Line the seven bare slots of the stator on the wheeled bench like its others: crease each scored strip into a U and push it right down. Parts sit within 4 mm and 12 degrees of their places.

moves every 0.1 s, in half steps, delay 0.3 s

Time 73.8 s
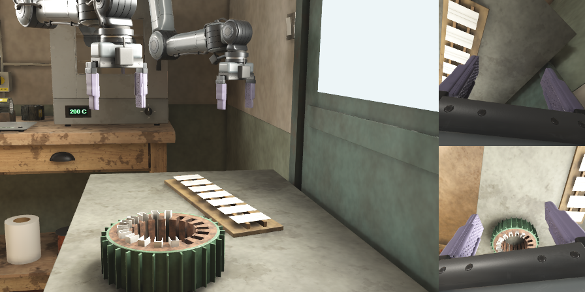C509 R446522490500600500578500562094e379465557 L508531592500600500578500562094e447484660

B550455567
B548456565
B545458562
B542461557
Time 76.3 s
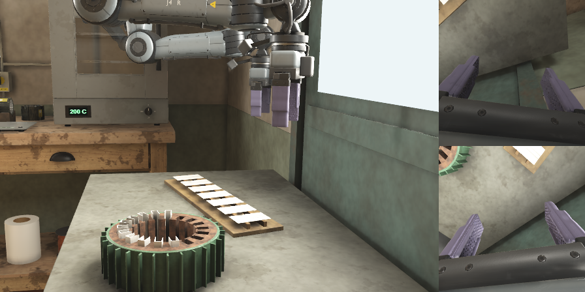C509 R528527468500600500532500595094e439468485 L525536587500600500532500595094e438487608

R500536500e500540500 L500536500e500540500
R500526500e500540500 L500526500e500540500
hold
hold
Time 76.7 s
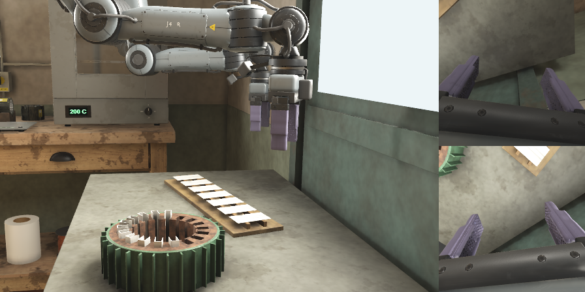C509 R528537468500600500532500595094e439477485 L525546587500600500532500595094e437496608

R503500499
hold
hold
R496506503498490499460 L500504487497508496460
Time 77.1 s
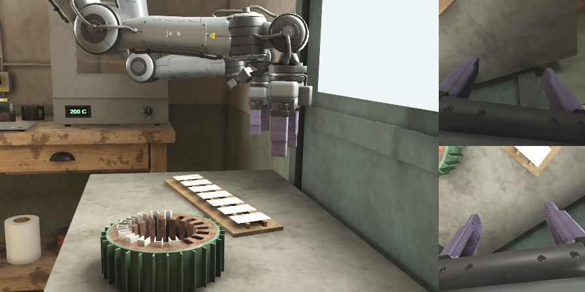C509 R528539468500600500532500595094e439483485 L525548586500600500532500595094e438501608

R493512506495478496460 L497508470497520492460
R486520507491460491460 L493514450496540485460
R484522510489442490500 L492516437494558480460
R483524512489432490466 L491516434493568477460
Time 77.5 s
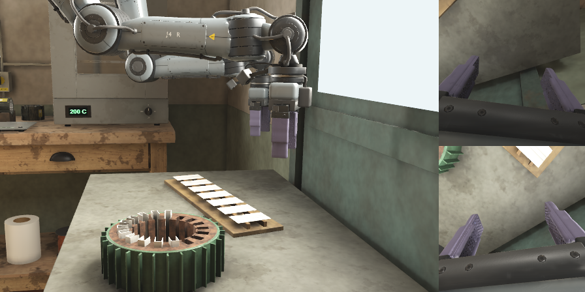C509 R528540469501600499527501596094e438483485 L525549585502600499536501593094e437501608

R486520511487428490500 L495512436496570476460
R487520509487426490500 L495512440498572477460
R489518510489426490500 L493510444500574476466
R491516509488428492500 L494510446503572475500
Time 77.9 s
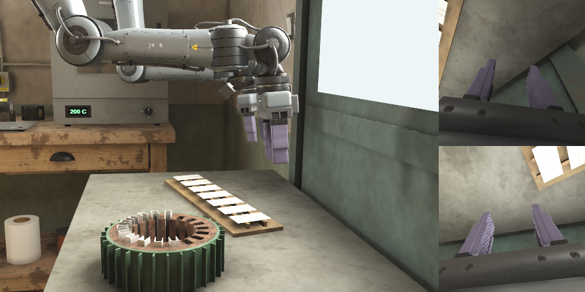C509 R524545471510599493482509598053e430489484 L524552571515598491573495568041e431502607

R490516511486428493500 L495508449504572473500
R491514509484428492500 L495508449504572473500
R489516508485428490500 L493508450507572472500
R491514509483426490500 L494508453509570471500
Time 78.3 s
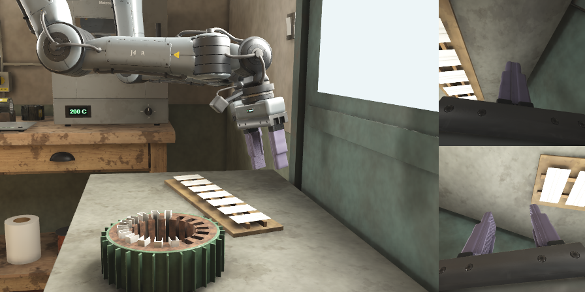C509 R522549473521597492433520572053e422493481 L522554558526595481596478519000e429502610

R490514511482428491500 L495508454510570469500e541490548
R490514511482430491500 L495508454510570469500
R491514509480428491500 L494510453513568468500
R491514509479428488500 L494508453514568467500
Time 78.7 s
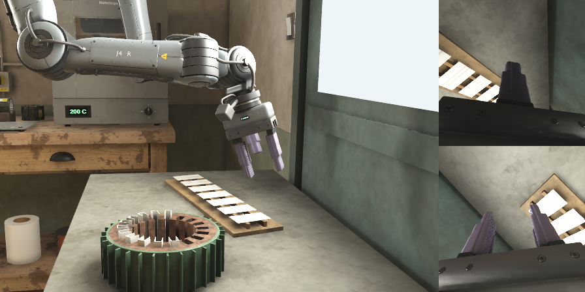C509 R520552475532594494408533521053e416493473 L521556547533590471584458466000e435501621

R491514509477430487500 L494508453514568467500
R490516511477432487500 L492510452514566465500
R490514513476430484500e483480457 L492510452513566464500e545482503
R490514513475430484500e481482460 L493510450513566462500e540484495
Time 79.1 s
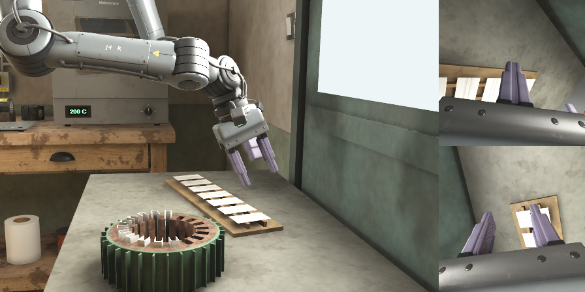C509 R517555477542591500415539465053e412490460 L520558537536585461542448426000e447497629

R487518514475432484500 L491510449514564460500
R488518512474434481500 L491510445514564460500
R488520512473434478500 L492512443514564460500
R487522514472434476500 L489516439515562459500
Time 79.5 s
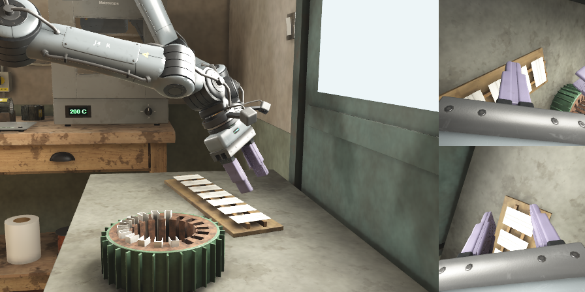C509 R515559480550586507451535421053e408486450 L518560525537579451485453413000e458493630

R486526516473436474500 L487520434515562459500
R483530516473440472500 L484524426513560462500
R481532517477444474500 L487524425512554466500
R483526516483458479500 L488520441508538475500
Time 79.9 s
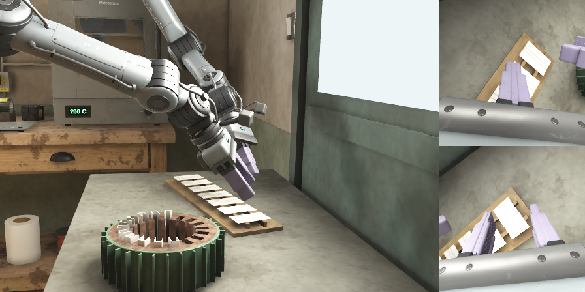C509 R512564483559579518502520402053e406481443 L516564512535574442434476429000e468489624

R489520510491476487500 L490514460504522486500
R494512508496490494500 L495508482503510495500
R498504504 L498502495
R500500500
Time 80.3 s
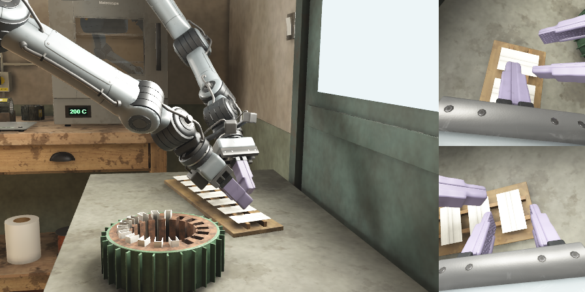C509 R509570487564572528539502408053e405480441 L513569498531571436410499456000e474487610

R500500500500500500500
hold
R500502500 L501502498
R500516500 L503512484499500502500
R498530499500498500500 L506520469
R498534499 L506524468
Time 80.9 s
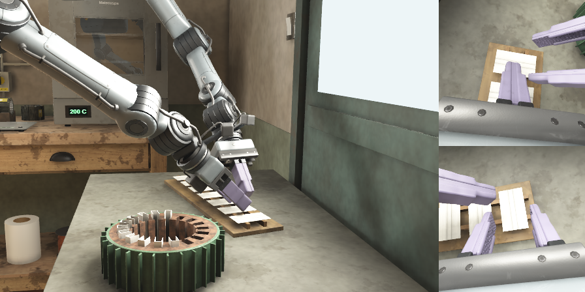C509 R508571487564571529542500409053e405480441 L512569496530571436409500458000e474486608

R499528497500500500495 L510524474
R500520500 L509520482
R500512500 L506512487
R500506500
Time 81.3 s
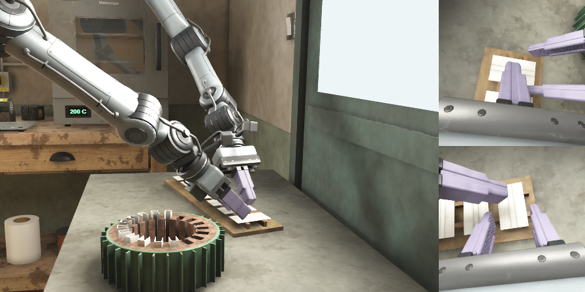C509 R508576487564571530543500410053e406482444 L514573491529571436409499458000e473486599

hold
hold
R500500500500500500494
hold
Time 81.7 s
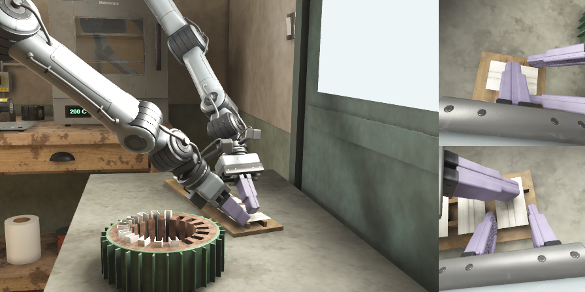C509 R508579487564571530542500409048e407483445 L515576488529571436409499458000e472486593

R500500500500500500494
hold
hold
R502500501 L501504498
R504500502 L502506496
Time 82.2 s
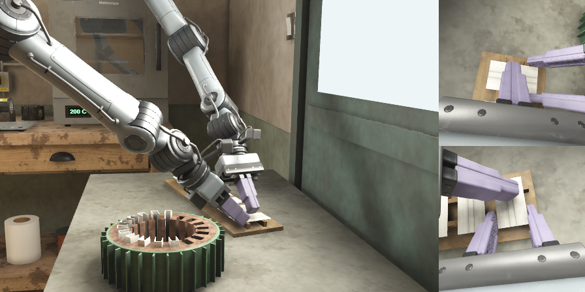C509 R508579487564571530542500409045e407483445 L515576488529571436409499458000e472486593

R505500503 L502506496
L503506499
R501498503 L500506500
R500496500 L498506499
R500494500
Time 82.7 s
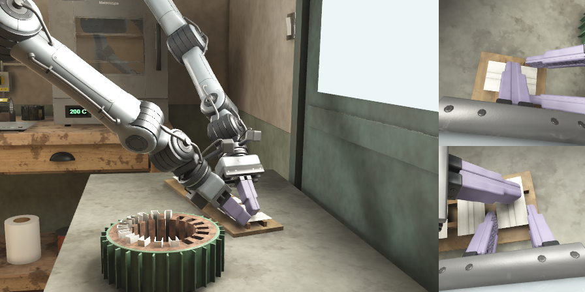C509 R509579487564571530542500409045e408483446 L515577488529571436409499458000e471486591

R500494500500500500504
R500498500500500500504
R500502500500500500504
R500504500
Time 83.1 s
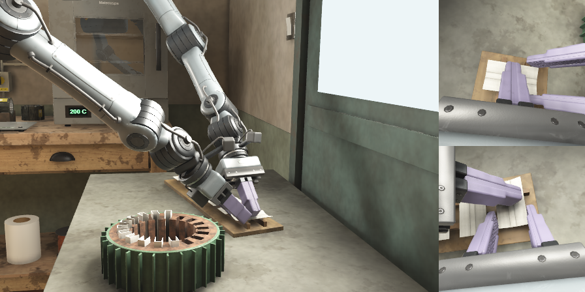C509 R509578487564571530542500409043e407483445 L515578488529571436409500458000e471485591

R499508502500500500504
R499508502
R499510502500500500504
R497512501
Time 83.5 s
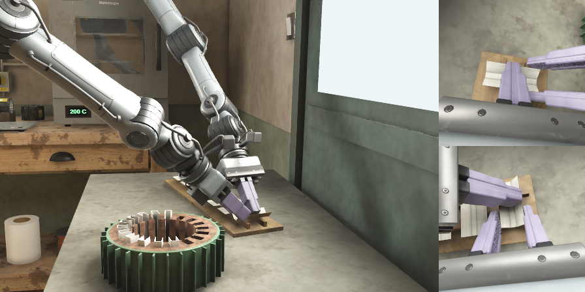C509 R509577487564571530542500409036e407483445 L515578488529571436409500458000e471486591

R497514501499500502507
hold
hold
hold
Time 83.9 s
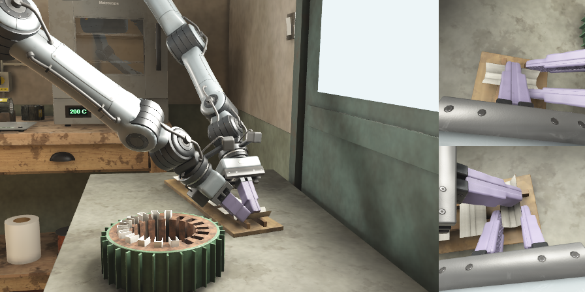C509 R509578487565570530542500409029e407483445 L516578488529571435409499458000e471485591

hold
hold
R497512501498500504510
R497510501498500504504
hold
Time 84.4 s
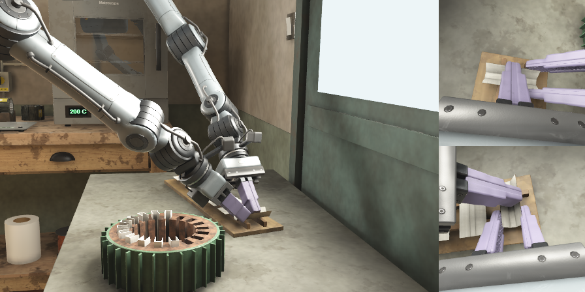C509 R509578487565570530542500409029e407483445 L516578488529571436409499458000e471485591

hold
R499500502
R499500502500500500496
hold
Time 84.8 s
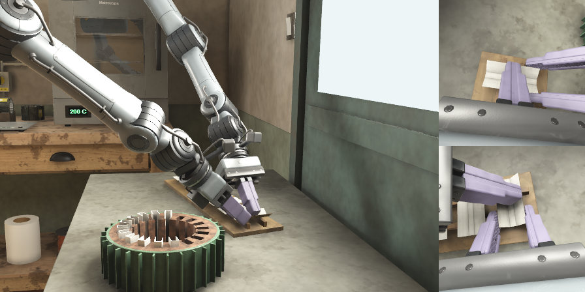C509 R509579487564571530542500409039e408483446 L516578488529571435409499458000e471486591

hold
hold
L497496501
R497500501500500500494 L497484501
L499470502
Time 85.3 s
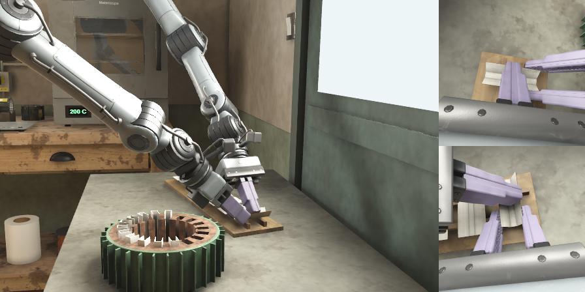C509 R509579487564571530542500409031e408483446 L516578488529570435409500458000e471486591

R500502500500500500494 L499464506
L494472517
R500502500500500500494 L486482529e501510549
L478490547
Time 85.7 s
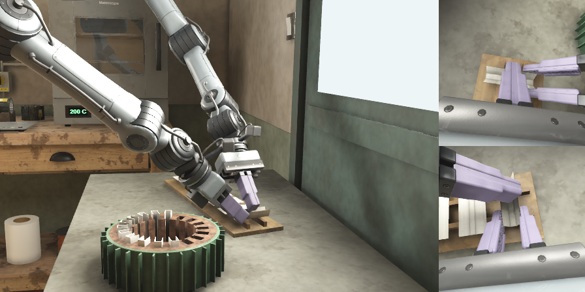C509 R509579488564571530542500409020e408483446 L515573488529571436409500458000e472485594

R500500500500500500495 L472492560
L470496568
R502502501500500500497 L469500565
L476502551
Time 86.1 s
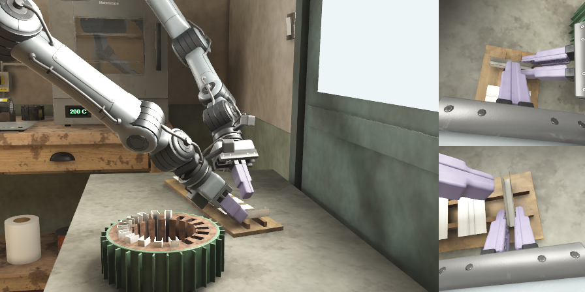C509 R509579487564571530542500409010e408483446 L511569496529571436409500458000e473487606

L483502536
R500502500500500500497 L491500518
hold
hold
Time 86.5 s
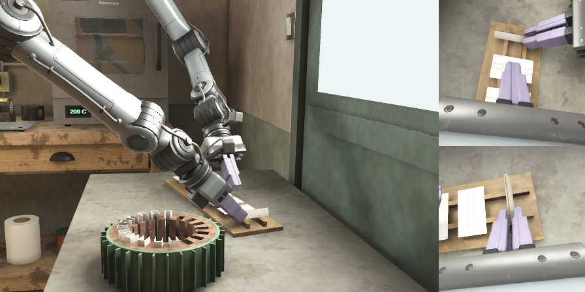C509 R509579488564571530542500409010e408483446 L505569509529571436409500458000e472487621

hold
hold
R498486499
R497466496502502501500
R494438488509514504500
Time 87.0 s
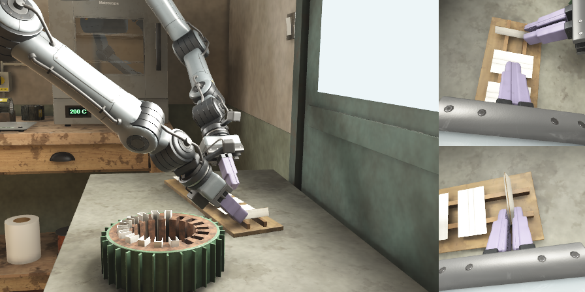C509 R509579488564571530542500409010e408483446 L505569510529571436409500458000e471487624

R492422481515528510500
R487428476524542516500
R486440473532554517500
R484452473536562517500e455500492
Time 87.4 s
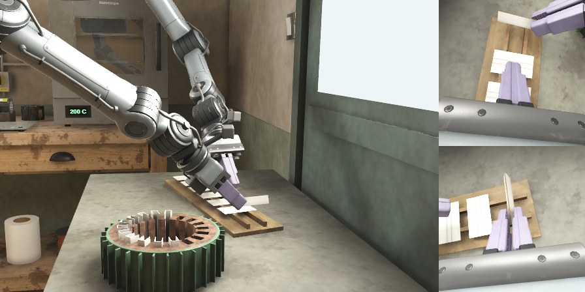C509 R508569486565571528535505407010e405481441 L505569510529571436409500458000e471487624

R483462470536564517500e458504500
R481470469535562514500
R484472468535564510500
R483476470535564510500
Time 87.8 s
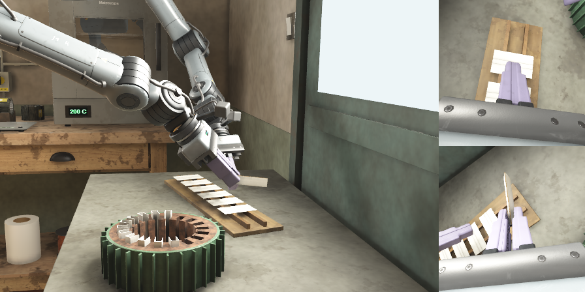C509 R504557480565574518492530405010e395478436 L505569510529571436409500458000e472487624

R483480470534564507500
R483482470533566505500
R481484469534566503500
R481486469535564501500
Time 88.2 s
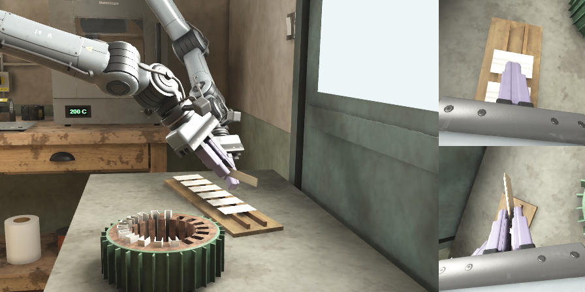C509 R500551473564576507448550431010e387479437 L505569510529571436409500458000e471487624

R481488469534566498500
R481490469533566496500
R481490469534566494500
R481490469534566494500
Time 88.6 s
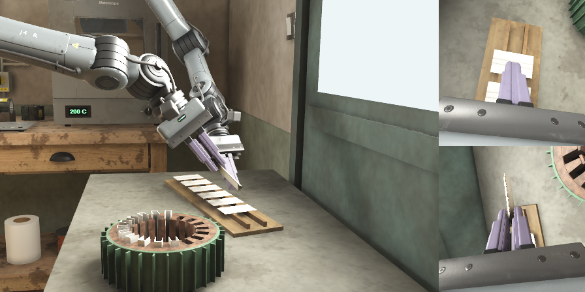C509 R496547466563577495423561480010e380482440 L505569510529571436409500458000e471487624

R481492469533566491500
R481494469530566488500e471524544
R480496468530564488500
R480498468529564485500
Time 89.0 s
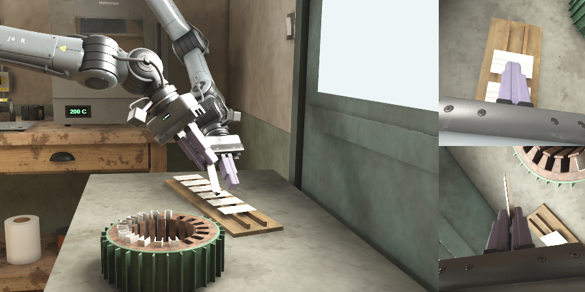C509 R492545459561578484430562535010e373486446 L505569510529571436409500458000e471487624

R480498466528566482500
R480498468529564481500
R480498466528564478500
R480502466526564477500
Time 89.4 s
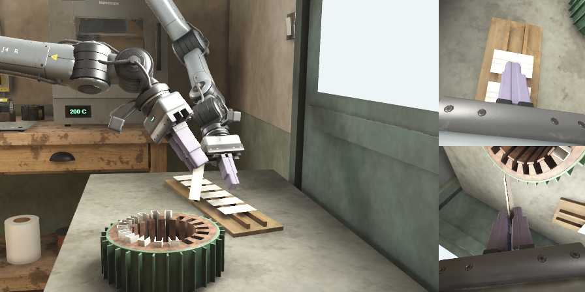C509 R488544452558577472465554577010e367491456 L505569510529571436409500458000e471487624

R480504468527564475500
R480504468526564473500
R480508466524562472500
R480512466523558471500
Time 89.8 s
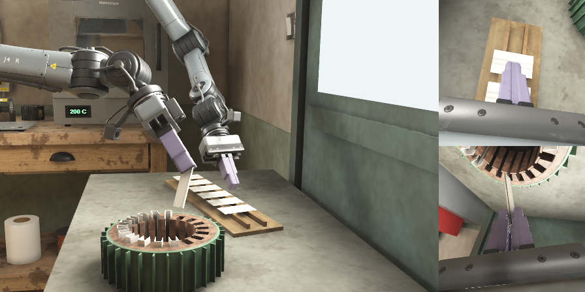C509 R483544444554575461516536592010e364495466 L505569510529571436409500458000e471487624

R481512471520552472500
R484510477514540480500
R492508485508526488500
R497502492503512493500
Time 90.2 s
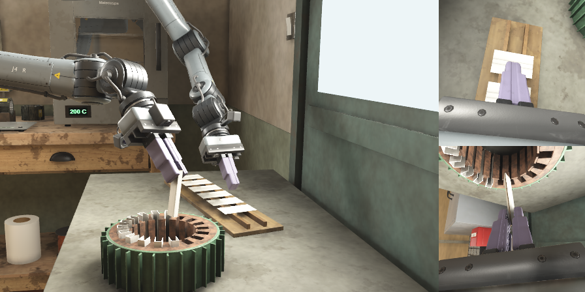C509 R479546437550572452562510578010e365498478 L505569510529571436409500458000e471487624

hold
hold
hold
R508502488490502493500
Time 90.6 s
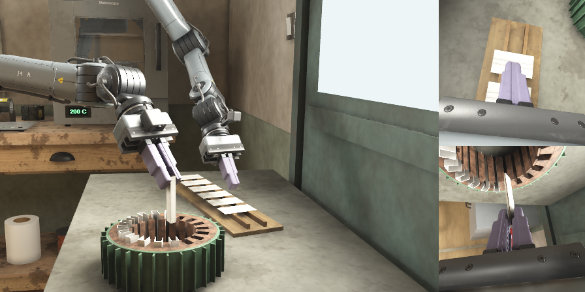C509 R477547434547571448574500567010e366500484 L505569510529571436409500458000e471487624

R516504476480504486500
R520506472479504483500
R521506474480502482500
R516508481483500485500
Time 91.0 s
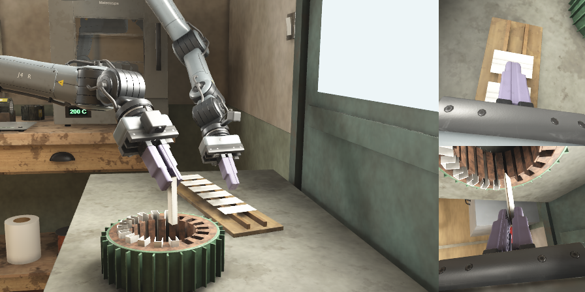C509 R478548433549566444575500566010e366500484 L505569510529571436409500458000e471487624

R510510487487500490500
R506512492492500494500
R504512497
R499510502498500499500
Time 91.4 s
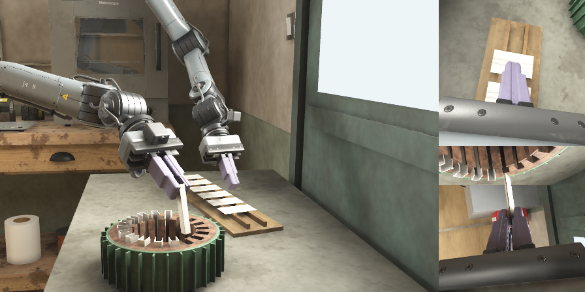C509 R482549428556552435576501565010e369500484 L505569510529571436409500458000e471487624

R496508503
R496508503
R498508504502500501500
R503510499507500503500
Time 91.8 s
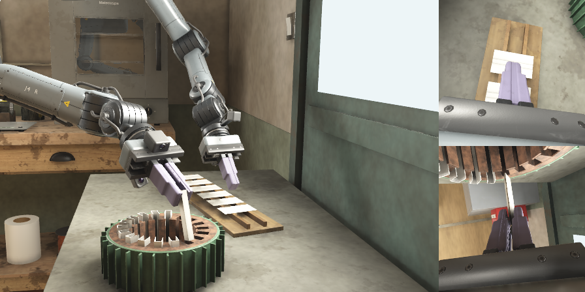C509 R483552427557548433576501565010e370500484 L505569510529571436409500458000e471487624

R504512495510500507500
R507514490513500510500
R507518490516500514500
R509522491514500513500
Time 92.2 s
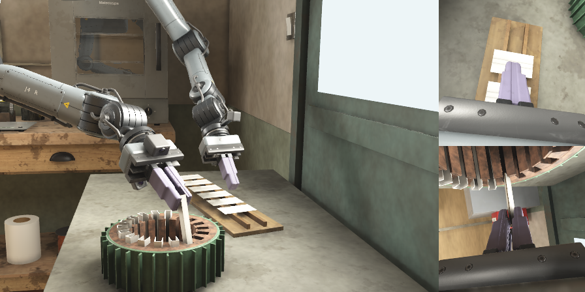C509 R483554427556551435576500565010e371501484 L505569510529571436409500458000e471487624

R508524493511500510500
R505526494510500507500
R503526493508500506500
R504520495505500504500
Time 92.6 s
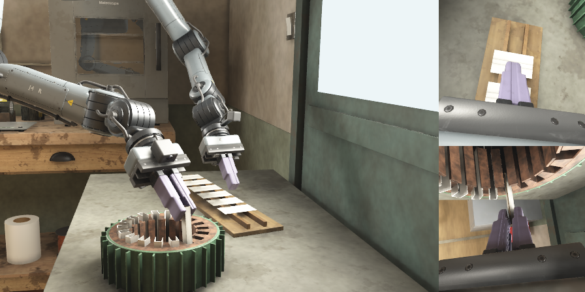C509 R484558425550563440576501565010e374501482 L505569510529571436409500458000e471487624

R504514497
R501508498502500501500
hold
R500500500
